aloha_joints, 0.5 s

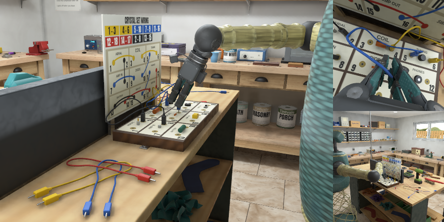R joints 94 60 87 130 -110 -75 56, 659 -193 957, 43 11 -90, 28 -96 2, 11. Torso joints 602. Base. Camera 52 684 1219, 57 -77 -27, -80 -60 2
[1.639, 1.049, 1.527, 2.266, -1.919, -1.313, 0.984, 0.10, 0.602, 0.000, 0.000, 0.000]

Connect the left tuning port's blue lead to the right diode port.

[1.626, 1.046, 1.511, 2.261, -1.940, -1.297, 0.989, 0.00, 0.602, 0.000, 0.000, 0.000]
